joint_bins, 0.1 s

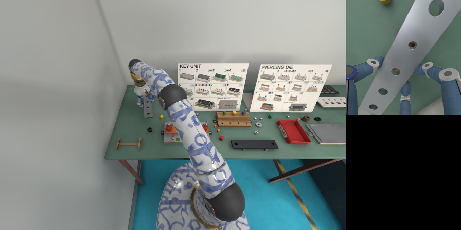R joints -28 59 9 46 -8 76 -65, 595 328 75, 0 -1 -100, -17 99 -1, 46, tips 0 -44 147, 18 16 144, -19 16 144. Torso joints 520. Base. Camera 17 152 687, 61 0 -79, 0 -100 0

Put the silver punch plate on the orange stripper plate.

130 117 126 144 131 122 141 55 128 128 128 128 128 128 128 128 128 128 128 128 128
